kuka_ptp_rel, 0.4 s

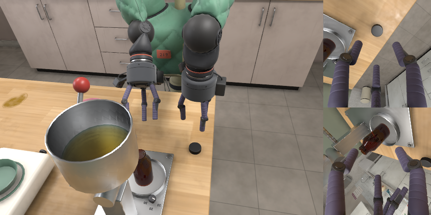R joints -15 24 50 73 -127 21 27, 683 -2 1027, 74 13 -66, -65 -11 -75, 73. L joints -4 46 15 63 -23 60 74, 658 145 1021, 0 0 -100, -84 54 0, 62. Torso joints 315. Camera 1127 170 1488, -72 -18 -67, -20 98 -6

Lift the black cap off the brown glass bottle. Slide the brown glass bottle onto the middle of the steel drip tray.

END
